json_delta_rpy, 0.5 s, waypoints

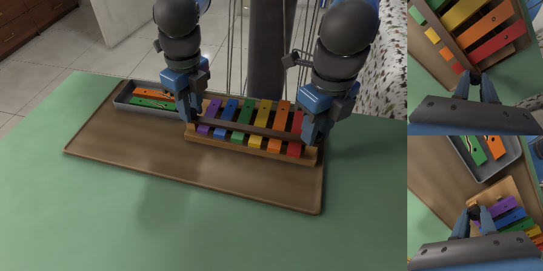R 474 -196 85, 1 0 -100, -83 56 -1, 26. L 527 66 85, 0 0 -100, -57 82 0, 25. Base. Camera 938 -67 515, -67 -15 -73, -14 99 -8

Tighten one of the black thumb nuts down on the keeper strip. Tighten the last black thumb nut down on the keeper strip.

{"right": {"position": {"x": -0.7, "y": 0.3, "z": -0.3}, "rotation": {"roll": 0.5, "pitch": 0.6, "yaw": -67.4}, "grip": 0.19}, "left": {"position": {"x": -0.3, "y": -0.8, "z": 0.6}, "rotation": {"roll": 0.0, "pitch": 0.0, "yaw": -67.6}, "grip": 0.17}}
